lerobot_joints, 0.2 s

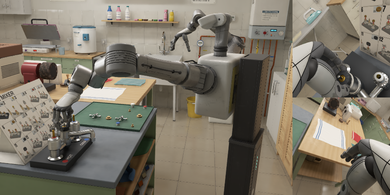R joints 27 98 16 111 -84 93 -150, 445 -401 1238, 0 0 -100, 100 0 0, 104, tips 9 -10 133, 25 112 135, 7 113 135, -11 113 131. L joints 92 93 -107 117 70 -91 136, 531 569 998, 0 0 -100, 5 -100 0, 28, tips 15 -28 134, 25 -71 135, 7 -73 135, -11 -43 64. Torso joints 697. Base. Camera -351 1361 1464, 49 -82 -28, -86 -52 2
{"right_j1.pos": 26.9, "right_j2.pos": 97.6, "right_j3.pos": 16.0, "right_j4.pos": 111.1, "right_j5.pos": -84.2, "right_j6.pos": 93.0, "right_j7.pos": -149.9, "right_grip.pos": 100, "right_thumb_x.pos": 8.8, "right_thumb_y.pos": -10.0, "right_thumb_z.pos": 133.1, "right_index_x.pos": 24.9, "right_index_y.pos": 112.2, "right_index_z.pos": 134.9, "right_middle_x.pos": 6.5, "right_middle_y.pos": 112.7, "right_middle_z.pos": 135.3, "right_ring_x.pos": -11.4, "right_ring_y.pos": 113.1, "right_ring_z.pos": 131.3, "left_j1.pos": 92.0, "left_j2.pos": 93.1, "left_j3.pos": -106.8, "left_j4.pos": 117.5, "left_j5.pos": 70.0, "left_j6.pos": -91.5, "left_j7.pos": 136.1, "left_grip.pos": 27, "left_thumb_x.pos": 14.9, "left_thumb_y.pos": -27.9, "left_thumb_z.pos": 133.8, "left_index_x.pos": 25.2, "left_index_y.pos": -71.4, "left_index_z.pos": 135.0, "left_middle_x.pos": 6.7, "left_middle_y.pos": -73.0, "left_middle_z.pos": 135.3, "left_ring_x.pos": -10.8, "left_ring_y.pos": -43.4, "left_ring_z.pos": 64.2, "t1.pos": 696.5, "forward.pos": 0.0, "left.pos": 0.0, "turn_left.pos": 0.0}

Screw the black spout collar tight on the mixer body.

{"right_j1.pos": 27.0, "right_j2.pos": 97.7, "right_j3.pos": 15.8, "right_j4.pos": 111.0, "right_j5.pos": -84.2, "right_j6.pos": 92.9, "right_j7.pos": -150.0, "right_grip.pos": 100, "right_thumb_x.pos": 8.8, "right_thumb_y.pos": -9.9, "right_thumb_z.pos": 133.1, "right_index_x.pos": 24.9, "right_index_y.pos": 112.2, "right_index_z.pos": 134.9, "right_middle_x.pos": 6.5, "right_middle_y.pos": 112.7, "right_middle_z.pos": 135.4, "right_ring_x.pos": -11.4, "right_ring_y.pos": 113.0, "right_ring_z.pos": 131.4, "left_j1.pos": 88.8, "left_j2.pos": 100.9, "left_j3.pos": -106.5, "left_j4.pos": 123.6, "left_j5.pos": 56.7, "left_j6.pos": -76.3, "left_j7.pos": 114.6, "left_grip.pos": 12, "left_thumb_x.pos": 17.9, "left_thumb_y.pos": -59.9, "left_thumb_z.pos": 121.8, "left_index_x.pos": 23.2, "left_index_y.pos": -55.4, "left_index_z.pos": 130.0, "left_middle_x.pos": 5.7, "left_middle_y.pos": -56.0, "left_middle_z.pos": 128.3, "left_ring_x.pos": -10.8, "left_ring_y.pos": -44.4, "left_ring_z.pos": 61.2, "t1.pos": 696.6, "forward.pos": 0.0, "left.pos": 0.0, "turn_left.pos": 0.0}
